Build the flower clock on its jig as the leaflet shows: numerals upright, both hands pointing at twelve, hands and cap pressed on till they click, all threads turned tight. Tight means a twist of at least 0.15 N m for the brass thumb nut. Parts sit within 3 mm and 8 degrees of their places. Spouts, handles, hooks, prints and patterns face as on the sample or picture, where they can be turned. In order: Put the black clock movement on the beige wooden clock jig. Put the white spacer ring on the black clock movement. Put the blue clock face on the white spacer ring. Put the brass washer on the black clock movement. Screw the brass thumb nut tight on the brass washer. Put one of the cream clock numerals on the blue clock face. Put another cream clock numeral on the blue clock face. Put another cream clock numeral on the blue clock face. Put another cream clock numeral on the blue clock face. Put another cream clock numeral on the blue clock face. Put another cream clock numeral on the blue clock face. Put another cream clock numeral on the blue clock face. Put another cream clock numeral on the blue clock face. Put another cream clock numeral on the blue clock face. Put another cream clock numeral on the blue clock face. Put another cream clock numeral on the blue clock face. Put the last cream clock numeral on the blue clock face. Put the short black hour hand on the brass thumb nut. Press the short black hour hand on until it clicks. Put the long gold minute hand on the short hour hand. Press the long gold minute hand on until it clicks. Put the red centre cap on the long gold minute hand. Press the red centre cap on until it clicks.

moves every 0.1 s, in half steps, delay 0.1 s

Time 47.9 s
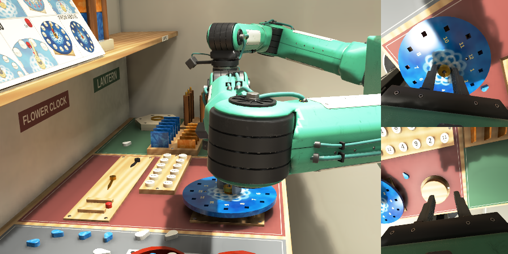C516 R521580545500600501518499598040e565533625 L518600479500600500424500565032e518544386

L502498498500386500500
L502498500498388500500
L502500500498388500500e499490506
L502500500500388502500
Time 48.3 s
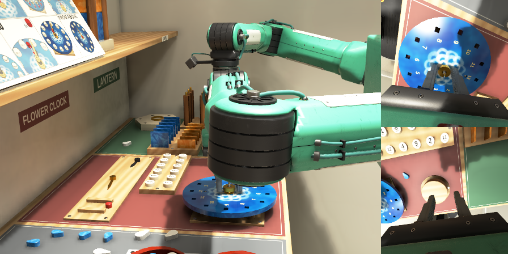C516 R521580545500600501518499598040e565533625 L518600478500600500401500487032e518543386

L502498498500388502500
L500496498500388500500
L500498500500388500500e500492502
L502498500500388500500
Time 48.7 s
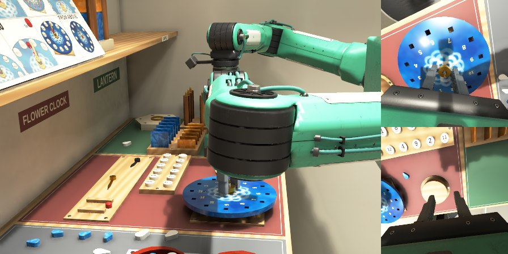C516 R521580545500600500518499598040e565533625 L518600478500600500443500418032e518542386

L502498500500388502500
L502498498500386502500
L502498498500388502500e500494500
L502498498502388500500
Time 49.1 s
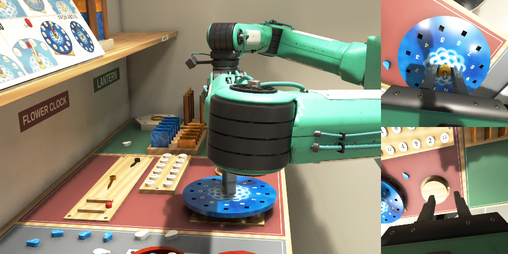C516 R521580545500600501518499598040e565533625 L518600479500600499523499403032e518540386

L502500500502388500500
L502500500500386500500e500492502
L502498500500412500500
L502498500500458502500
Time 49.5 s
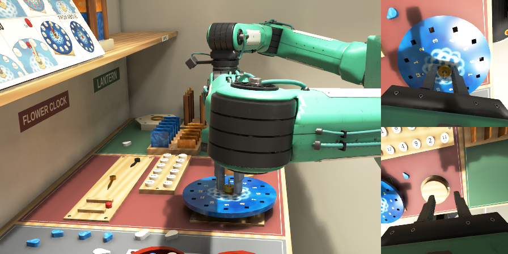C516 R521580545500600501518499598040e565533625 L518600478500600500587500451032e518539386

L502498498500490500500
L500498498
L500498498500500500468
hold
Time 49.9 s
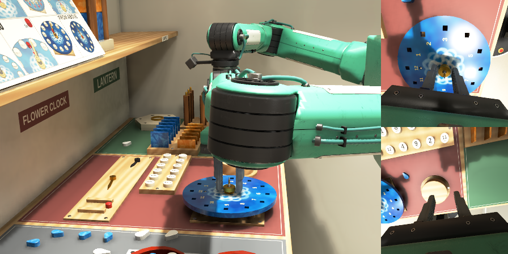C516 R521580545500600501518499598040e565533625 L518600478500600500595500469032e519538386

hold
hold
L502498500500526500500
L502498500500570500500
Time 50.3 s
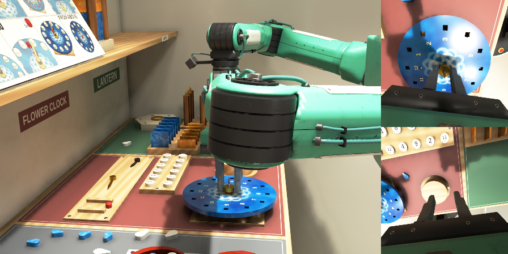C516 R521580545500600501518499598040e565533625 L518600478500600500595500469025e518538386

L502498500500600500500
L502498500500610500500e500502502
L502498500500610500500
L502498500500612500500
